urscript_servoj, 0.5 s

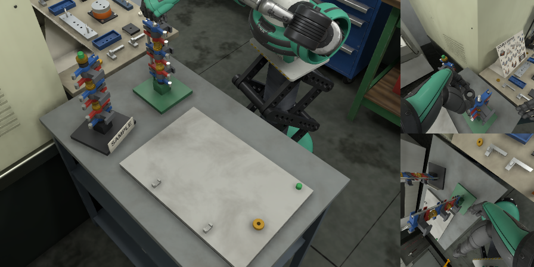R joints 0 77 30 119 122 -81 105, 404 -235 247, -2 99 -17, 40 -15 -90, 96, tips 15 -12 123, 21 106 124, 4 106 125, -13 107 122, -28 104 102. L joints 140 27 -100 89 108 -59 70, 515 -63 375, -6 -47 -88, -99 11 1, 14, tips 15 -26 125, 15 -67 125, 6 -44 66, -10 -41 59, -22 -40 54. Torso joints 229. Base. Camera 918 925 1079, -31 -55 -77, -86 50 -1
servoj([-0.0021, 1.3356, 0.5268, 2.0800, 2.1256, -1.4112, 1.8303]) # right
rq_move(0) # right
set_thumb([0.015, -0.012, 0.123]) # right
set_index([0.021, 0.106, 0.124]) # right
set_middle([0.004, 0.106, 0.125]) # right
set_ring([-0.013, 0.107, 0.122]) # right
set_little([-0.028, 0.104, 0.102]) # right
servoj([2.4492, 0.4635, -1.7455, 1.5605, 1.8828, -1.0369, 1.2216]) # left
rq_move(217) # left
set_thumb([0.015, -0.026, 0.125]) # left
set_index([0.015, -0.067, 0.125]) # left
set_middle([0.006, -0.044, 0.066]) # left
set_ring([-0.010, -0.041, 0.059]) # left
set_little([-0.022, -0.040, 0.054]) # left
set_torso([0.229])
set_base([0.000, 0.000, 0.0000])

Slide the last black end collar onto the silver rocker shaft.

servoj([-0.0015, 1.3377, 0.5251, 2.0804, 2.1263, -1.4088, 1.8306]) # right
servoj([2.4451, 0.4101, -1.7459, 1.5756, 1.8514, -1.0257, 1.2920]) # left
rq_move(255) # left
set_thumb([0.016, -0.031, 0.123]) # left
set_index([0.015, -0.061, 0.124]) # left
set_middle([0.006, -0.044, 0.067]) # left
set_ring([-0.010, -0.041, 0.060]) # left
set_little([-0.021, -0.040, 0.055]) # left
set_base([0.000, 0.000, -0.0003])
